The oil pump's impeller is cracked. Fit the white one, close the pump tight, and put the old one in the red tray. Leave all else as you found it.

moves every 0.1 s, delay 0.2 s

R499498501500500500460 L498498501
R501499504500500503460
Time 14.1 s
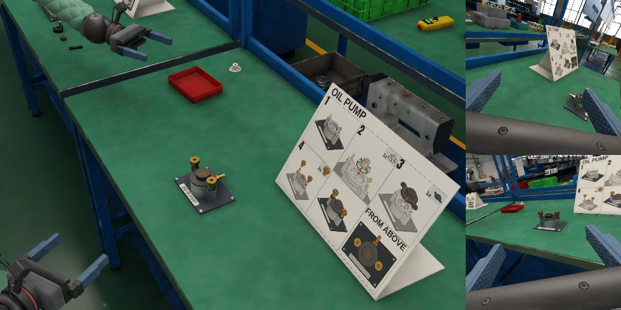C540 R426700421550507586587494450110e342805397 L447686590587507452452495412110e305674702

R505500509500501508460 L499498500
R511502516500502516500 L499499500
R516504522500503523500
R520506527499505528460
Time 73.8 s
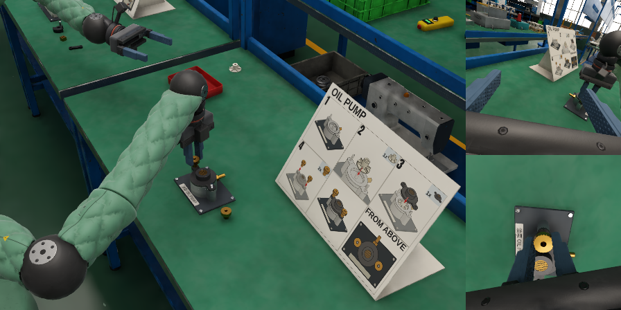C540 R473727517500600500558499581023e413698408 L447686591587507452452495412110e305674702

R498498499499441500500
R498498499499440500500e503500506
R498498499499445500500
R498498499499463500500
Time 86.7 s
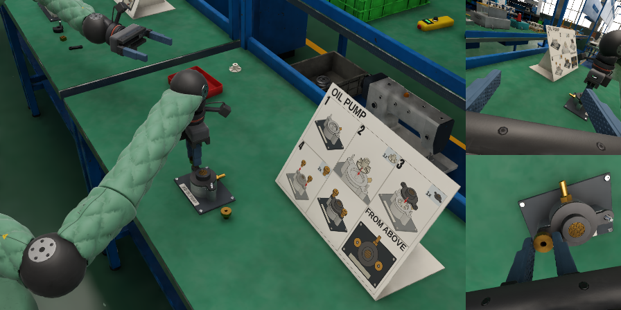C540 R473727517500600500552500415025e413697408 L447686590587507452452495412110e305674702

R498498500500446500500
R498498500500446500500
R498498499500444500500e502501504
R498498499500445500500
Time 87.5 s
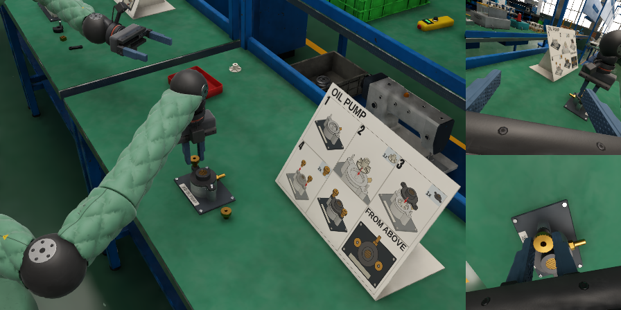C540 R473727517500600500586500550025e413697408 L447686591587507452452495412110e305674702

R498498499500445500500e503500506
R498498499500446500500
R498498500499446500500
R498498500499447500500
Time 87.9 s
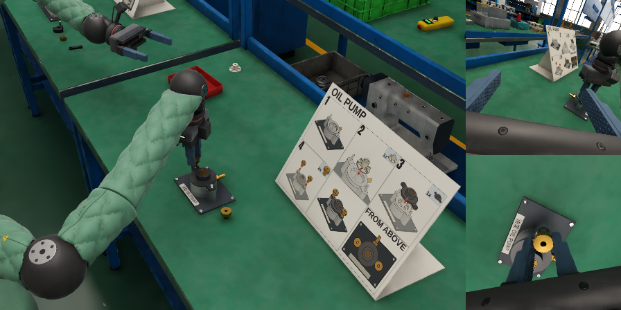C540 R473727516500600500526499597025e413698408 L447686590587507452452495412110e305674702

R498497500499458501500
R498496500500472501500
R498495500500479500500
R498494500500481500500
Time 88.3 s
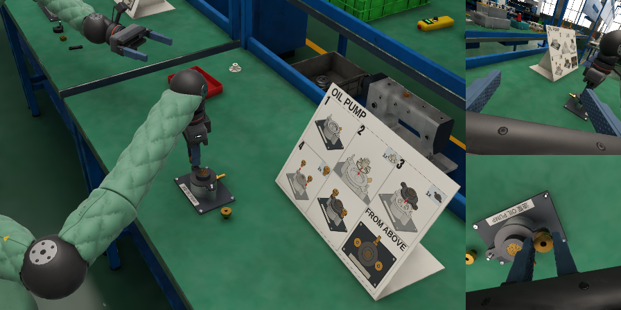C540 R473726516500600500462500592025e413698408 L447686590587507452452495412110e305674702

R498493500499481500500
R498490500499482500500
R498486500500488500500
R498484500e503493506
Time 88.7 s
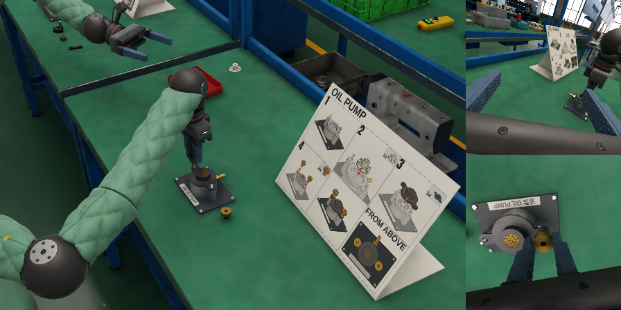C540 R473725516500600500438500578025e414698408 L447686590587507452452495412110e305674702

R499488500
hold
hold
hold
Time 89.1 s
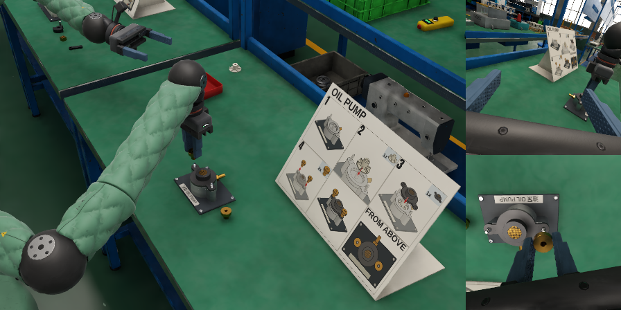C540 R473720516500600500432500574025e414695408 L447686590587507452452495412110e305673702

R496497507
R491497515
R486499526
R484503531
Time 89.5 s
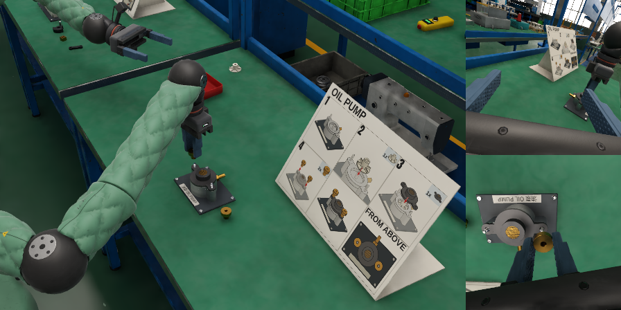C540 R472720518500600500432500574025e414695409 L447686590587507452452495412110e305674702

R487517527
R490531519
R495536508
R498530502
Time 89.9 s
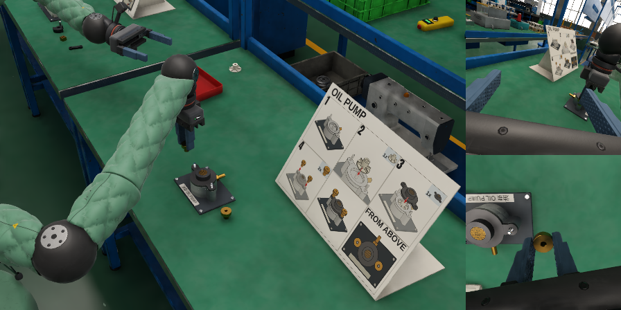C540 R467725529500600500433501574025e417696415 L447686591587507452452495412110e305674702

R499521500
R498514500
R499508500
R499506500
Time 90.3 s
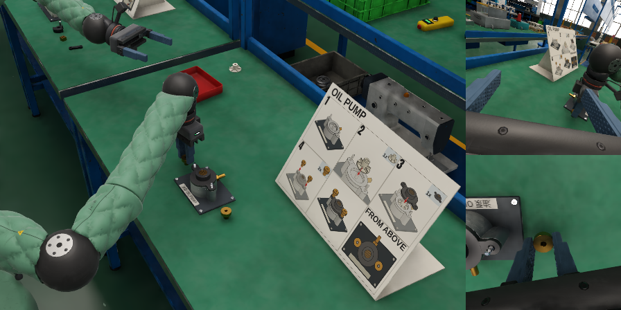C540 R466737530500600500433500574025e417702415 L447686590587507452452495412110e305674702

R499503500
hold
hold
R499500500500500500511
hold
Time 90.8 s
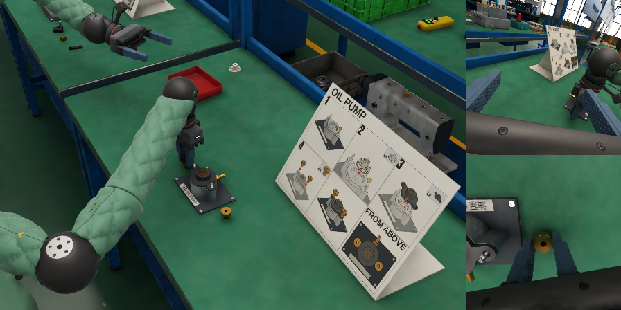C540 R466740530500600500433500574025e417704415 L447686591587507452452495412110e305674702

hold
hold
R499493500500501500500
R499485500500503500500
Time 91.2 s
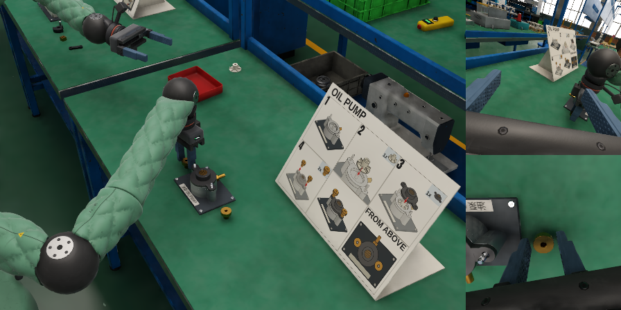C540 R466740530500600500433500574036e417704415 L447687591587507452452495412110e305674702

R499477500500513499500
R500474499501529497500e502489504 Le505504498
R501473498502542496500e501489502
R501474497503547496500e501490503
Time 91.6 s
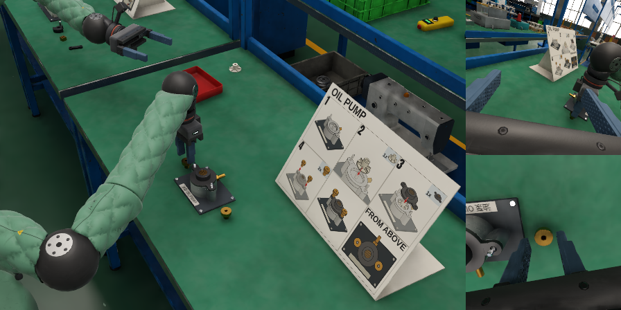C540 R466734530501600500443500582036e417702415 L447686591587507452452495412110e305674702

R502477496504550496516
R503482493504551496500
R505486491505550496500
R505490489506550496500
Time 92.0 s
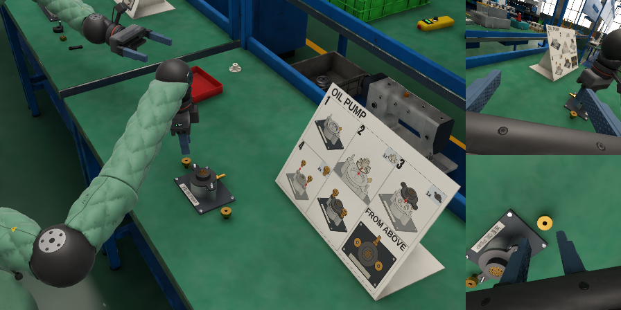C540 R467725529508600502507498600036e416697414 L447687591587507452452495412110e305674702

R505493488507550496500
R506495486508551496500
R507496486509550497500e496502492
R507497486510549497500
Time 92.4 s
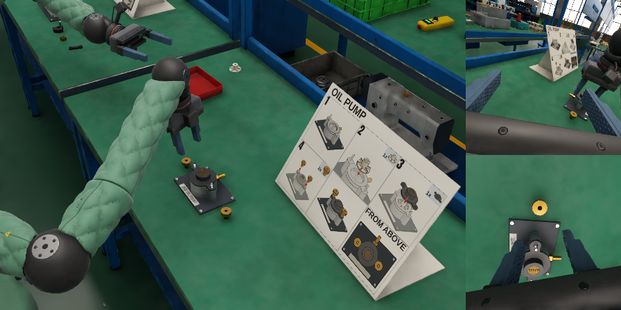C540 R470722524515599503570488570052e414697410 L447686591587507452452495412110e305674702

R507497485511549497500
R507499485512550497500
R507498485512550497500
R506498486513549497500
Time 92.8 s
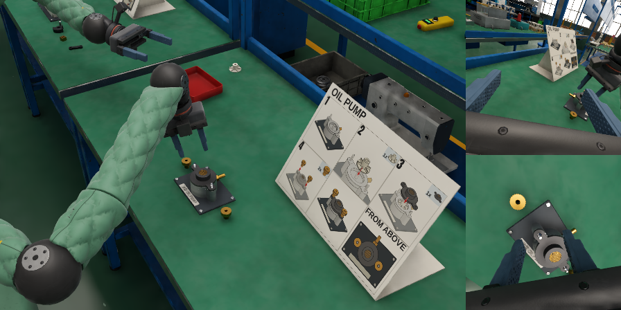C540 R473721518521598504598479506052e412698404 L447686591587507452452495412110e305674702

R506499486514548497500
R507500485515549498500e496507491
R507500486515548498500e494507492
R506502488515544498500e496508494
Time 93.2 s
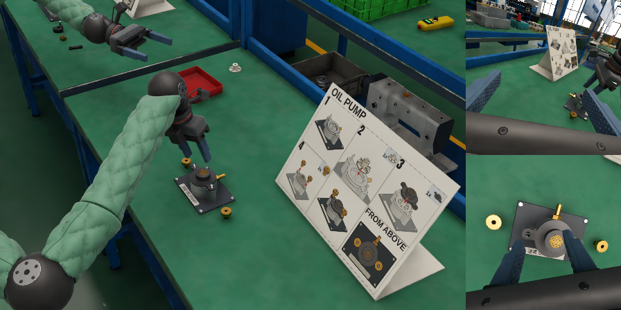C540 R477721512528596506577481439052e409700399 L447686590587507452452495412110e305674702

R504505491513536499500e498509497
R503506493510527499500
R500505497506516499500
R499501500502507499500
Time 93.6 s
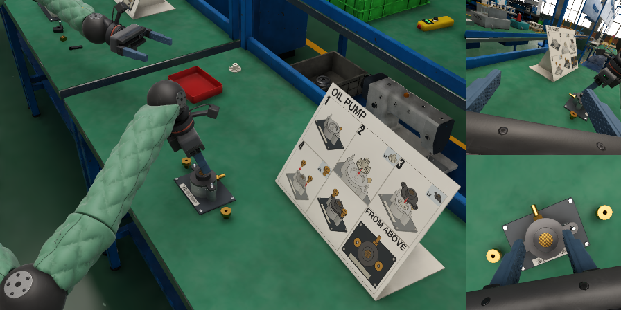C540 R480723507533594507530497405052e406703394 L447687590587507452452495412110e305674702

R499499501500502500500
R499498501
hold
R498501500
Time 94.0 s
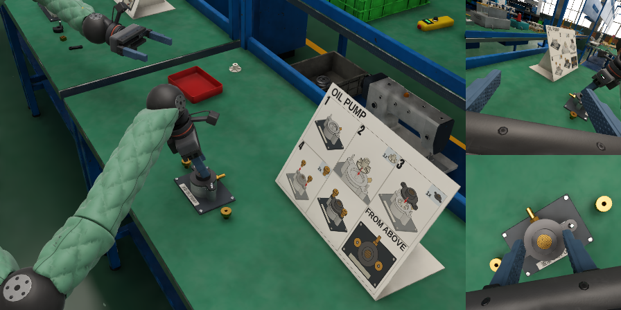C540 R480724507534594507520500402052e405704394 L447686590587507452452495412110e305674702

R499508500
R499512500
R499512501
R498508501
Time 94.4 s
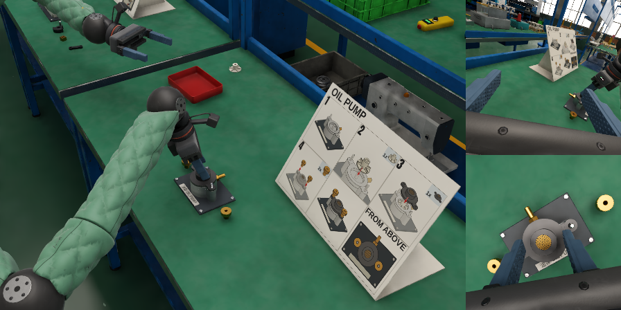C540 R480727506534594507520500402052e405705393 L447686590587507452452495412110e305674702

hold
hold
R499498500500500500460
R499499500500500500460
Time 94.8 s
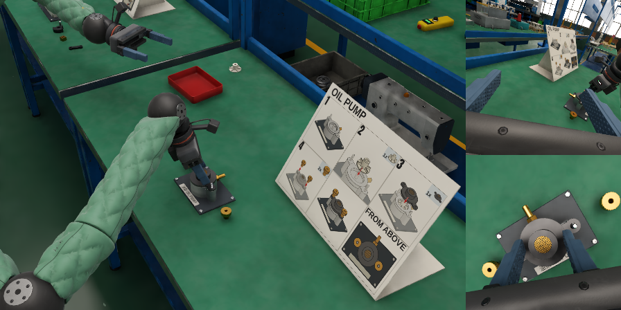C540 R480730507534594507520500402052e405706393 L447686590587507452452495412110e305674702

R499499500500500500460
R499499500500500500490
R499498500500500500490
R499495500500500500490
R499491500
R499486500
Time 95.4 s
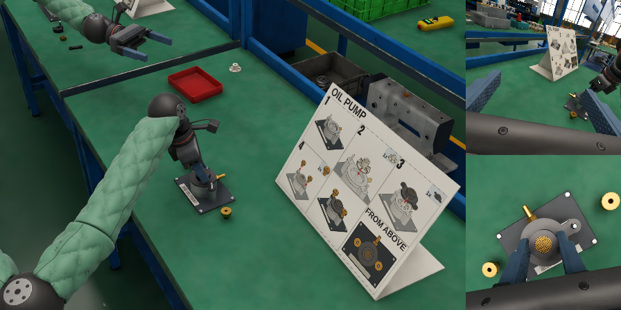C540 R480730507534594507520500402037e405706393 L447686590587507452452495412110e305674702

R499483500
R499482501
R499485501
R499490501
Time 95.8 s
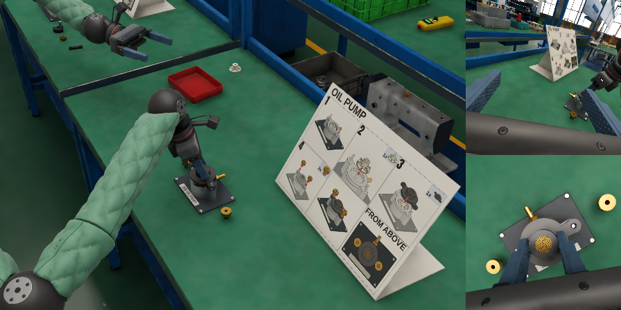C540 R480726506534594507520500402037e405705393 L447686590587507452452495412110e305674702

hold
hold
hold
R500498492 L502502493501500502460
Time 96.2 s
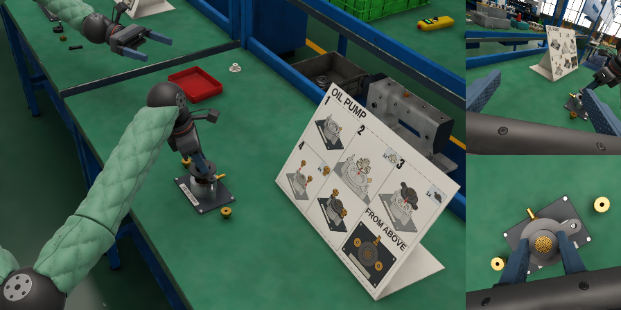C540 R480723506534594507520500402037e406704394 L447686590587507452452495412110e305674702

R502498481 L506506483503500506460
R505498465 L511511469505499510460
R508498454e482499475 L514516459506499513460
R510498446 L517520452507499515464
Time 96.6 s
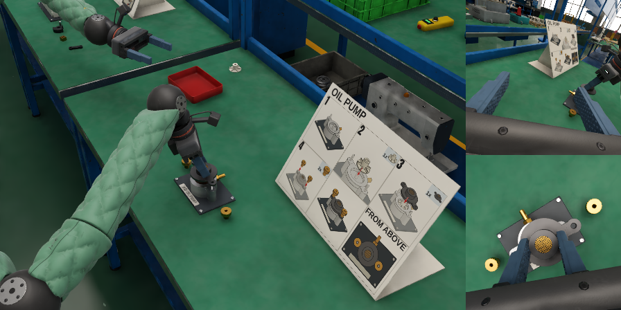C540 R481723502534594507520500402037e404704392 L449688586587513452452495412078e308669699

R510498446 L518521453508498516500
R509498446 L517521454509498517500e541431426
R509499447 L517521454509497517500e540441422
R507510458 L516519456508497516500e538454422
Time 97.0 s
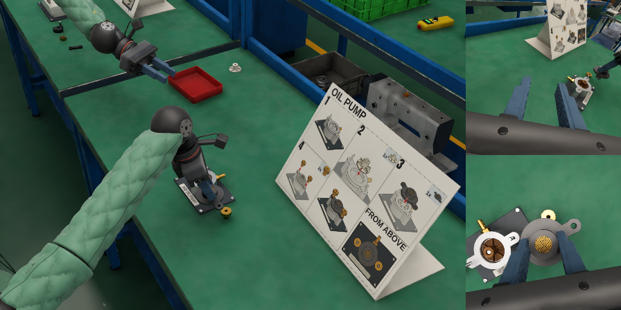C540 R485723480534594507520500402037e395703380 L457697567582535456455493411034e322644680

R505523471 L515519457508498516500e535463421
R502526485 L515518458508498515500e535478428
R500521495 L515519457508497515500e541504444
R499512500 L515520455508497515500e545523454
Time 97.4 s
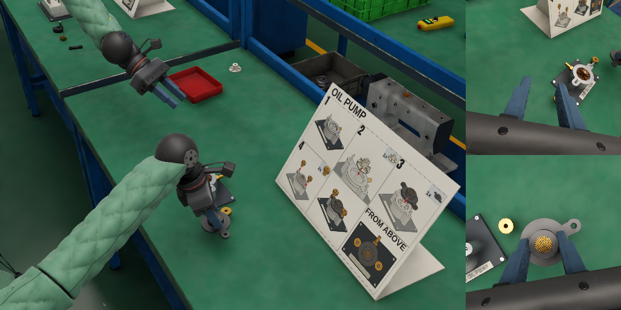C540 R489730464534594507520500402037e386704371 L464706549573558463459494409034e336623651

L515521453508497516500e547531454
L515519453508497516500e544531449
L514518452508497516500e544534443
L513518455508497515500e540535442
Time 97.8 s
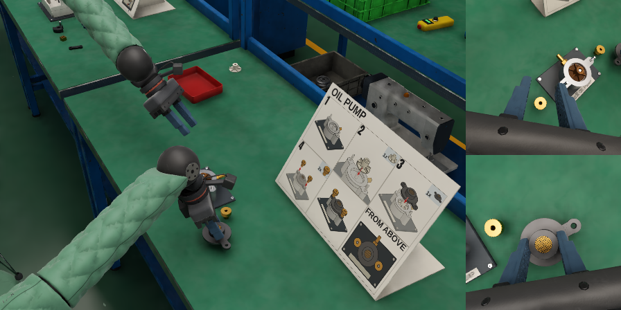C540 R489735463534594507520500402037e385705369 L472715530559576473464496407034e351626630

L513517457508497514500e537537440
L511513466506498511500e529533448
L507509476504499508500e521527460
L503503488502499504500e513519475
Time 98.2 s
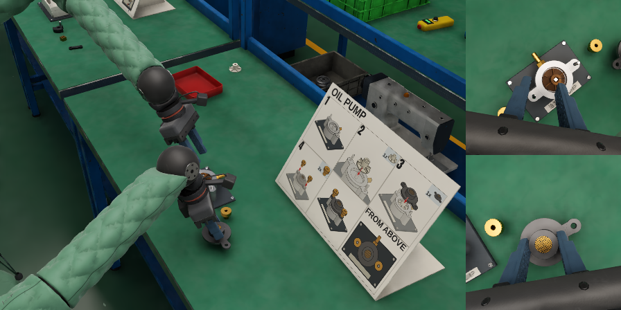C540 R489735463534594507520500402037e385705369 L478723511542590485468499405034e365637608

hold
hold
hold
hold
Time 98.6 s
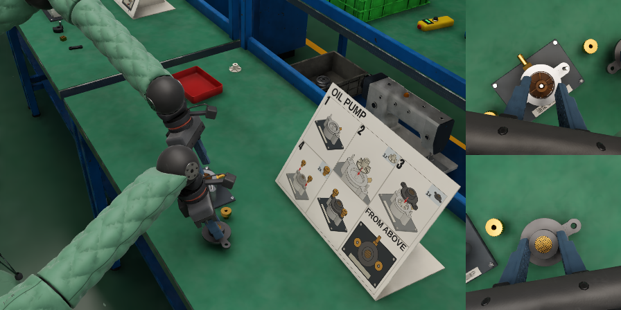C540 R489735464534594507520500402037e385705369 L480725506537592488469500405034e370642599

hold
L499498501
L498496502
hold
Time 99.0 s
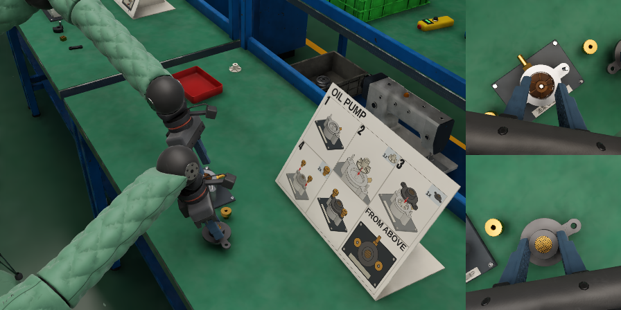C540 R489735463534594507520500402037e385705369 L480725506537592488469500405034e370642599

hold
hold
L499504500
L499510500
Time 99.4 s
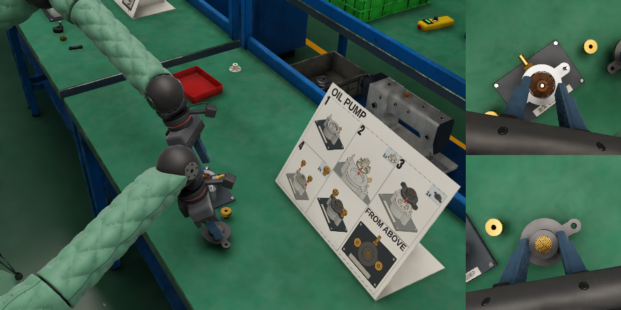C540 R489735463534594507520500402037e385705369 L479724507537592488469500405034e369641599

L499513500
L499512500
L499510500
L499508500e507513491
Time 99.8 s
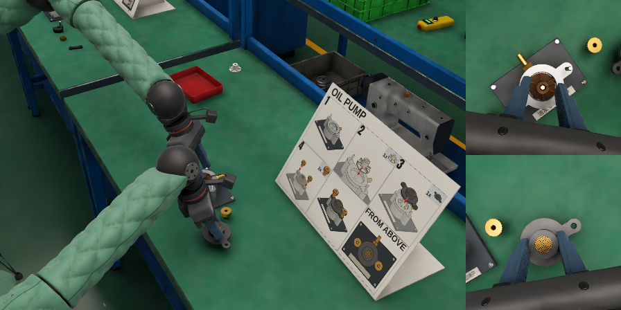C540 R489735463534594507520500402037e385705369 L480728506537592488469500405034e370643599

L499504500
hold
hold
L498498501500500500466
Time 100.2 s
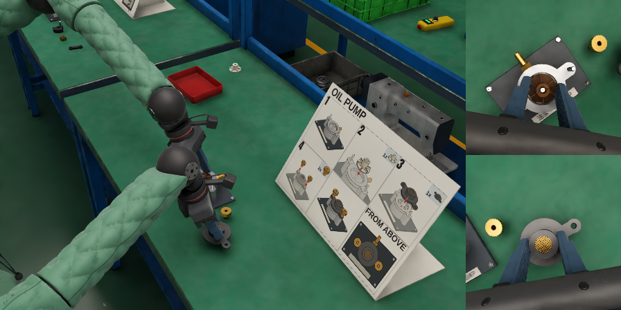C540 R489735463534594507520500402037e385705369 L480732506537592488469500405034e371645598

hold
hold
hold
L499498501
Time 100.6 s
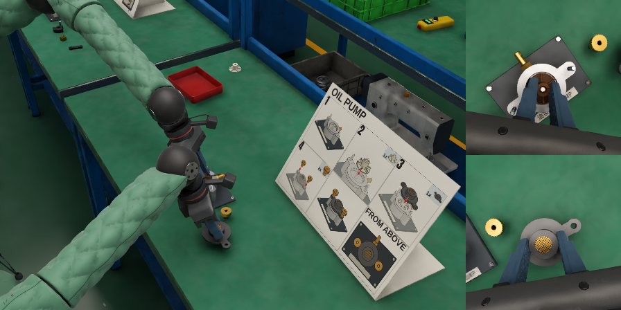C540 R489735463534594507520500402037e385705369 L480732506537592488469500405016e371645598

L499494501
L499490501
L498484501
L498480501
L498480500e502502493
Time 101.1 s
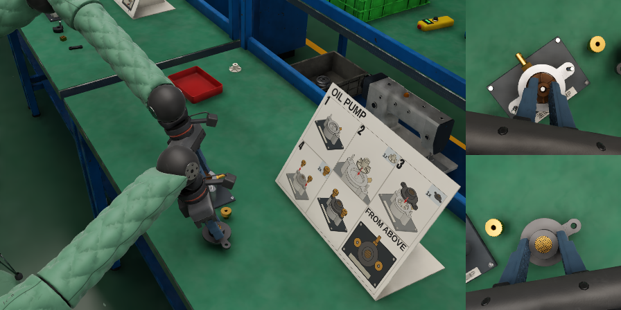C540 R489735463534594507520500402037e385705369 L480730506537592488469500405016e371644599

L499484500
L499490500
hold
hold
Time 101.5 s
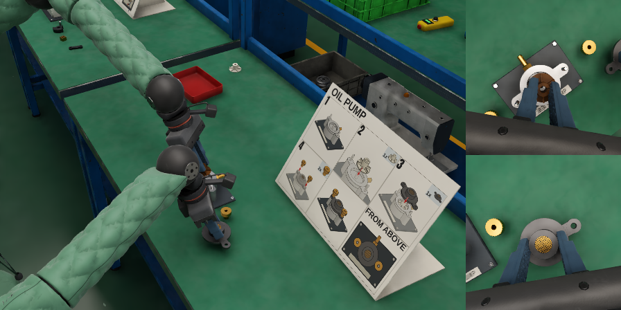C540 R489734463534594507520500402037e385705369 L480723506537592488469500405016e369641599

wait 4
L498498501
hold
hold
L498498500
hold
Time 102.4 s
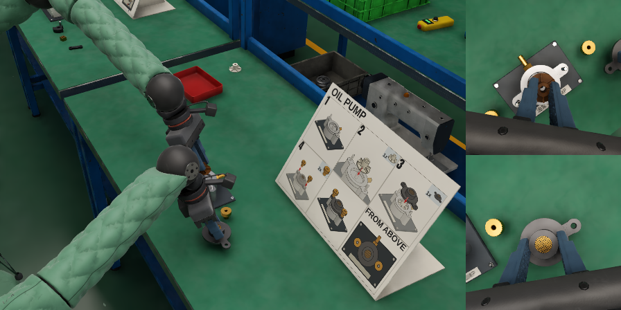C540 R489735463534594507520500402037e385705369 L480723506537592488469500405016e369641599

L498495504
L498491511500499500500
L497490523500497500500
L495493536500495500500e497499517
L495496549500494501500e494497524
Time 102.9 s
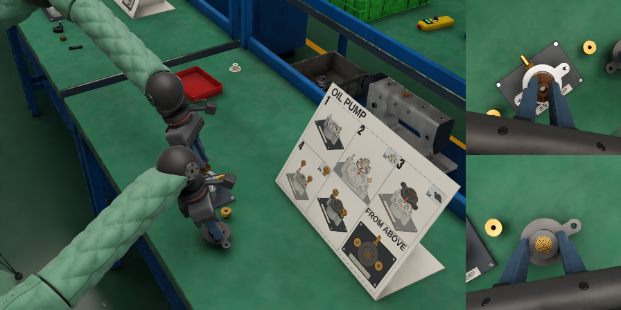C540 R489735463534594507520500402037e385705369 L479722508537592488469500405016e369640601

L494497554500493501500e493498528
L494498555501493501500e493501529
L494499556501493500500e493502530
L495499556500493500500e492503529
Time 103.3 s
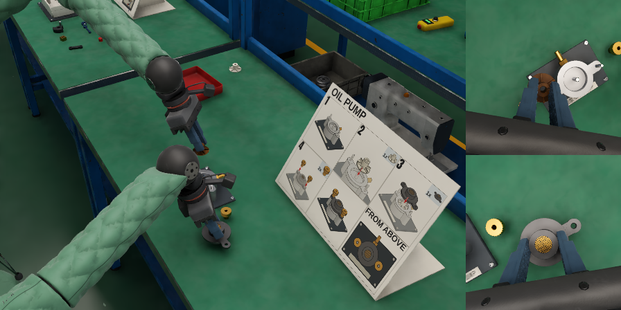C540 R489734464534594507520500402037e385705369 L478720525537592491477499403016e364636612

L494498555500493501500e492503528
L494498556500493501500e491503528
L494497556500493500500e491503527
L494499555500493500500e491505525
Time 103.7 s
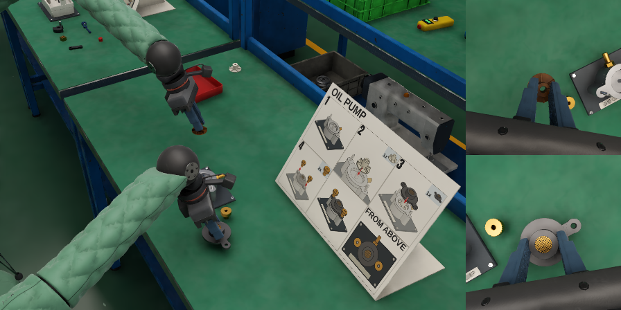C540 R489735463534594507520500402037e385705369 L476721548538593495487500401016e358633626

L494498555501493500500e491506525
L494499554501494500500e491506524
L494498556500493500500e490506524
L494498555500493500500
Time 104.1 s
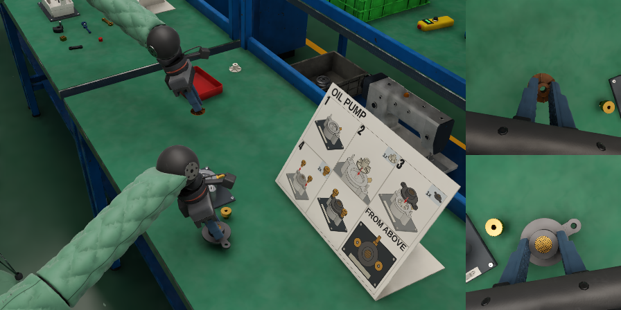C540 R489735463534594507520500402037e385705369 L474720570538593498497500400016e351632639

L494498556500493500500e492521533
L494499556500493500500
L495499556500493500500
L495498555501493499500e490510521
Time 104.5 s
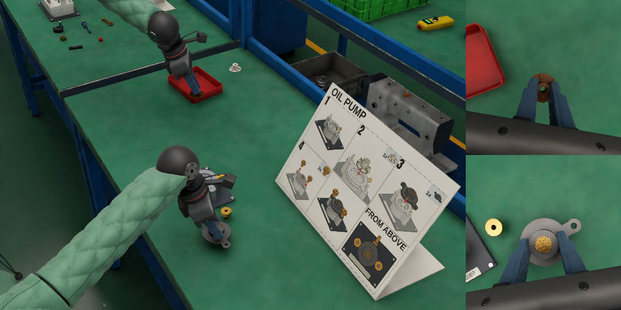C540 R489735463534594507520500402037e385705369 L471720593538593502506500400016e343633652

L494498553500493499500e491517524
L494503551500493499500e493525527
L495515544500495500500
L497521530501497500500
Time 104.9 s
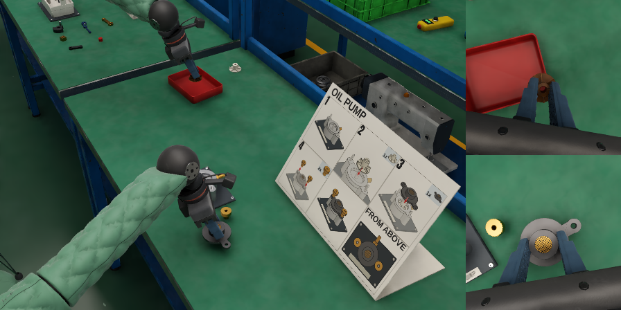C540 R489735463534594507520500402037e385705369 L470720615538592506516500401016e336637664

L498521514
L499513503500499499500
L498506500
hold
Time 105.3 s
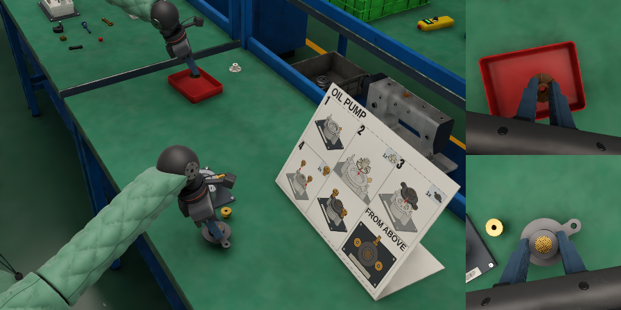C540 R489735464534594507520500402037e384705369 L468728629537592508521500402016e333645672

hold
hold
L499508500e510507494
L499516500e512510494
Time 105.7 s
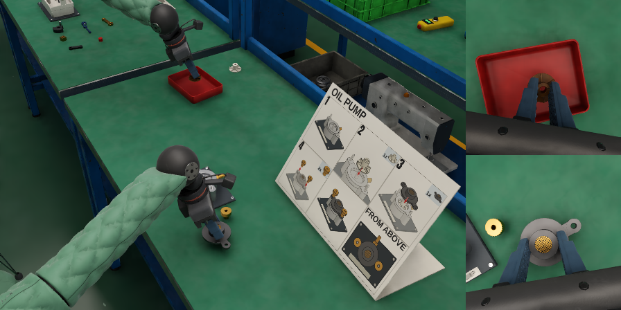C540 R489734463534594507520500402037e384705369 L468729629538592508522500402016e333646672

L499519500
L499516501
L498511501
L498508500
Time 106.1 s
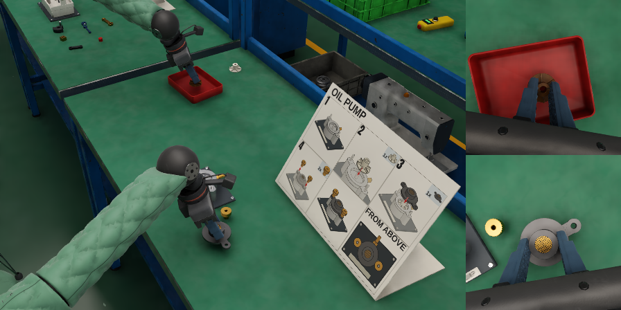C540 R489735463534594507520500402037e385705369 L468735628538592508522500402016e335647672

L499504500
L499501500
hold
hold
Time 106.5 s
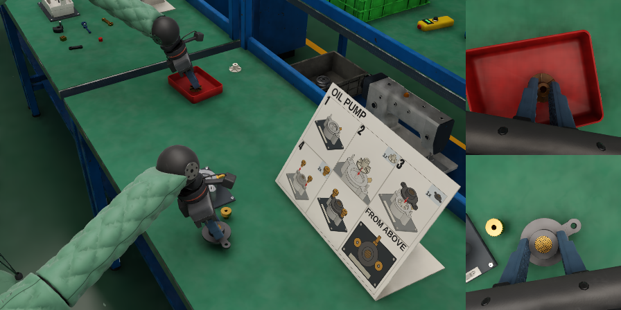C540 R489734463534594507520500402037e384705369 L468739628538592508522500402016e335649672

hold
hold
L499499501
hold
hold
L499500501500500500516
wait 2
L499499500
L499497500
